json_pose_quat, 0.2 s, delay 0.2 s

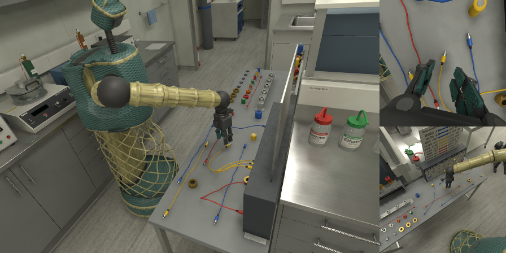R 728 -241 82, 3 4 -100, 75 -66 0, 45. Camera 915 -1163 875, -30 74 -60, 95 28 -12
{"arm": {"position": [0.728, -0.241, 0.082], "rotation": [0.010, -0.912, -0.409, -0.021], "gripper": 0.045}}

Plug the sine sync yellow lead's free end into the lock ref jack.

{"arm": {"position": [0.726, -0.240, 0.032], "rotation": [0.010, -0.904, -0.428, -0.020], "gripper": 0.022}}
